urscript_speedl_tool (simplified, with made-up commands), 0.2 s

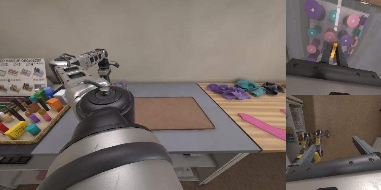R 361 49 -401, 0 100 0, 32 0 -95, 110. L -256 345 624, 0 100 0, 2 0 -100, 18. Base. Head 71 36. Camera 1273, 0 58 81, 100 0 0

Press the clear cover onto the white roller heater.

right: speedl(in_tool([0.000, 0.000, 0.000, 0.00, 0.00, 0.00]), a=5)
right: rq_move(0)
left: speedl(in_tool([0.000, 0.000, 0.000, 0.00, 0.00, 0.00]), a=5)
left: rq_move(173)
set_base([0.000, 0.000, 0.00])
set_head([0.00, 0.00])
